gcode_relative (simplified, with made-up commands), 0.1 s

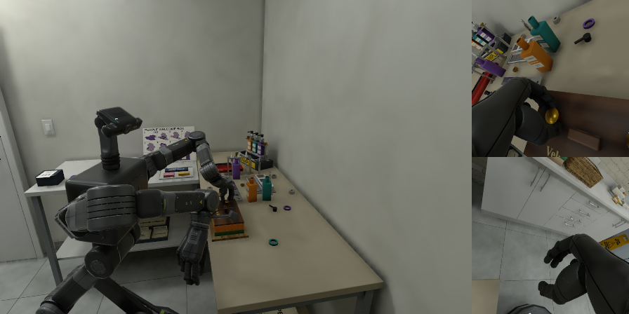R 410 -251 137, 0 0 -100, -18 -98 0, 32, tips 15 24 124, 24 70 126, 7 70 125, -10 40 66, -21 39 59. L 408 300 87, 0 0 -100, -50 -87 1, 21, tips 15 -27 124, 24 -63 125, 6 -63 125, -10 -40 65, -22 -39 59. Base. Camera 602 -853 719, -12 94 -32, 99 13 0

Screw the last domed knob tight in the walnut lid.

T1 G91 G1 X0.0 Y0.0 Z0.0 A0.0 B0.0 C0.0 S31.8
T2 G91 G1 X0.0 Y0.0 Z0.0 A0.0 B0.1 C-7.0 S5.0
